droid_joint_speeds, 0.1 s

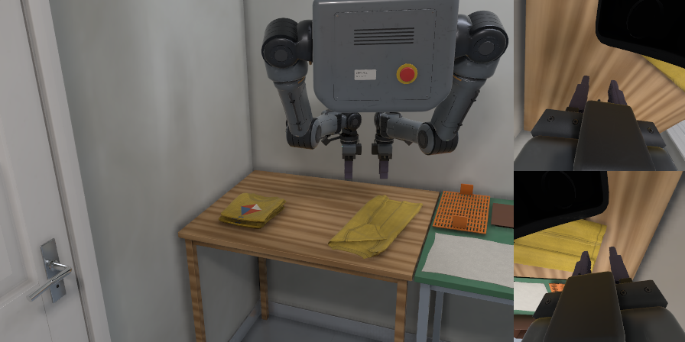R joints 20 -8 -21 67 13 -89 -80, 520 -64 111, 0 0 -100, 100 0 0, 37. L joints 25 -5 -16 62 -40 -87 -33, 520 65 110, 0 0 -100, -100 0 0, 38. Torso joints 598. Base. Camera -1349 97 841, 92 16 -36, 15 -99 -5

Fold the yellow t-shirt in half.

[0.00, 0.02, 0.01, 0.01, -0.01, -0.01, -0.01, 0.61, 0.02, -0.01, -0.02, -0.03, 0.02, 0.02, 0.00, 0.60, 0.000, -0.019, 0.145, -0.57]
